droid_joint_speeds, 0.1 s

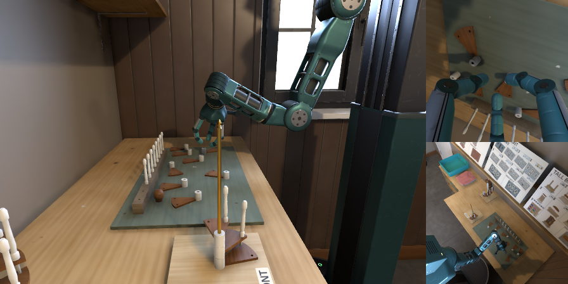R joints -4 13 106 -58 -110 -92, 466 -98 83, 21 -24 -95, 26 95 -19, 31, tips 0 -24 152, 20 12 152, -21 12 152. Torso joints 721. Base. Camera 473 779 337, -3 -96 -28, -100 3 -1

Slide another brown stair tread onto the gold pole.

[0.41, 0.15, -0.35, 0.09, 0.08, 0.36, 0.79, 0.000, 0.000, 0.000, 0.000, 0.000, 0.000, 0.000, 0.000, 0.000, 0.000, 0.000, 0.000, 0.00]
